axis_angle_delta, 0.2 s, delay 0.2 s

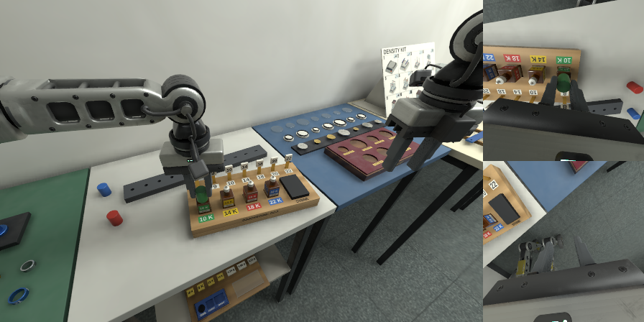R 400 -322 1002, 0 0 -100, 0 -100 0, 40. L 424 75 916, 0 0 -100, -6 100 0, 24. Base. Camera 126 -3 1240, 78 -3 -63, -4 -100 0

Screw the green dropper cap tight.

right position: 0.0 0.0 0.0
left position: 0.0 0.0 -0.1; rotation: 0.00 0.00 -1.00 46.5; gripper: 2.0
base: 0.0 0.0 0.0
